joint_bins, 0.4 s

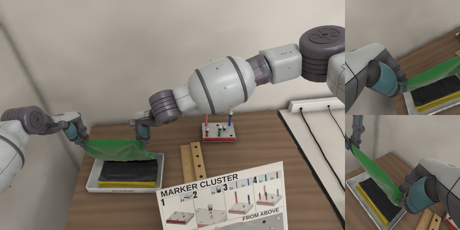R joints 107 11 -105 98 54 -61 96, 657 241 260, -9 19 -98, 98 17 -6, 0, tips 22 51 151, 31 69 154, 6 67 153. L joints 80 74 -70 95 92 -48 4, 708 454 281, -5 -20 -98, -96 27 -1, 0, tips 19 -49 153, 29 -63 155, 6 -60 154. Torso joints 530. Base. Camera 28 240 931, 73 -14 -66, -24 -97 -6

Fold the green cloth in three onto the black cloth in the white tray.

127 126 127 136 123 123 139 0 128 128 128 128 128 128 128 128 128 123 138 128 137 130 133 127 0 128 128 128 128 128 128 128 128 128 129 128 128 128
